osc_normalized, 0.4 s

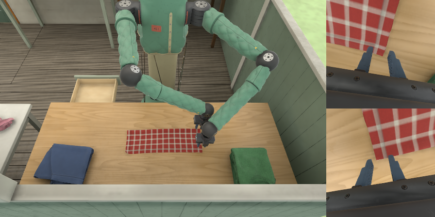R 674 260 876, 0 -6 -100, -1 -100 6, 35. L 809 259 875, 0 -6 -100, 1 100 -6, 34. Base. Camera 1388 1 2116, -57 0 -82, 0 100 1

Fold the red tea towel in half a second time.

[0.024, 0.003, -0.179, 0.000, 0.000, 0.000, 0.37, 0.019, 0.003, -0.181, 0.000, 0.000, 0.000, 0.38, 0.000, 0.000, 0.000]
